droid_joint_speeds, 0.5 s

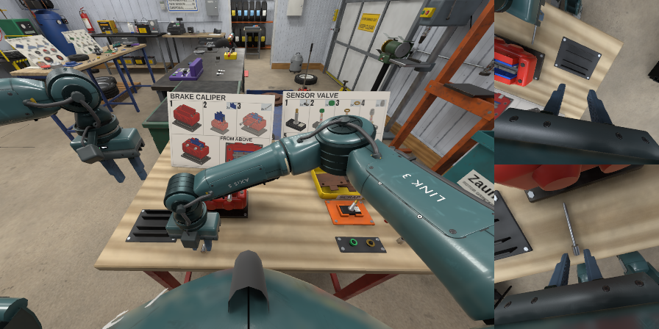R joints 88 -9 -107 92 -89 73 -77, 301 123 938, -7 0 -100, -4 -100 1, 27. L joints 117 64 -112 114 -78 88 56, 407 294 1096, 0 0 -100, -16 99 0, 42. Torso joints 474. Base. Camera 112 1 1408, 73 0 -68, 1 -100 0

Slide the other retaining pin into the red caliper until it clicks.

[-0.08, -0.02, -0.07, -0.06, -0.07, -0.07, -0.01, 0.75, 0.00, 0.00, 0.00, 0.00, 0.00, 0.00, 0.00, 0.61, 0.000, 0.000, 0.000, 0.000]
